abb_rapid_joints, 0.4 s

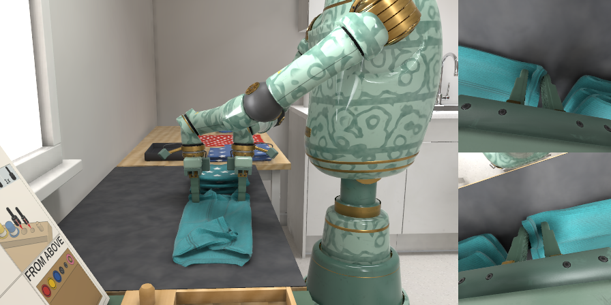R joints 33 19 -70 103 68 -110 108, 326 -39 815, 5 7 -100, 5 100 7, 23. L joints 56 -10 -76 46 79 -98 -97, 457 -41 815, -4 6 -100, -5 -100 -6, 23. Torso joints 403. Base. Camera 411 1138 1180, -4 -98 -20, -100 4 -1
T_ROB_R: MoveAbsJ [33.3,19.3,-69.8,102.8,68.1,-109.7,108.3], vmax, fine, tool0;
T_ROB_R: g_MoveTo 22.9;
T_ROB_L: MoveAbsJ [56.2,-9.5,-75.8,46.2,79.1,-98.5,-97.3], vmax, fine, tool0;
T_ROB_L: g_MoveTo 22.6;
Set_torso [403.1];
Set_base [0.0,0.0,0.0];

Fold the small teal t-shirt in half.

T_ROB_R: MoveAbsJ [33.4,19.0,-70.0,102.1,68.0,-109.9,108.4], vmax, fine, tool0;
T_ROB_R: g_MoveTo 18.9;
T_ROB_L: MoveAbsJ [56.0,-9.3,-75.9,46.3,78.9,-98.2,-97.6], vmax, fine, tool0;
T_ROB_L: g_MoveTo 18.6;
Set_base [0.1,0.1,0.0];
